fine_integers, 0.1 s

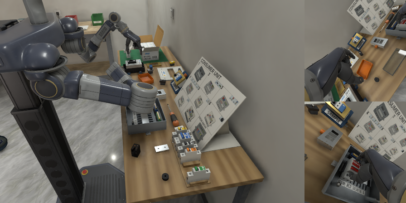R 393 39 70, 1 0 -100, 100 -2 1, 24, tips 16 22 124, 15 76 125, 6 45 63, -10 43 56, -22 42 51. L 403 397 226, 0 0 -100, -90 43 0, 49, tips 15 -3 124, 15 -91 126, 6 -44 74, -10 -40 66, -21 -39 60. Base. Camera 315 -818 656, 13 82 -56, 98 -18 -4
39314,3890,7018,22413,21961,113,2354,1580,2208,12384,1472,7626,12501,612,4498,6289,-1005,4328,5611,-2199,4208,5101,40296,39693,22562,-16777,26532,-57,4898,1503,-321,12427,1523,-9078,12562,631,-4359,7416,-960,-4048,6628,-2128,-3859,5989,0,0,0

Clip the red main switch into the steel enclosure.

39308,3782,6520,22437,21945,86,835,1850,4199,11884,1765,5578,12082,613,4505,6289,-1016,4354,5596,-2144,4168,5095,40310,39686,22568,-16779,26528,-49,4839,1509,-328,12429,1527,-9103,12558,632,-4360,7426,-962,-4054,6641,-2093,-3910,5946,-8,5,1
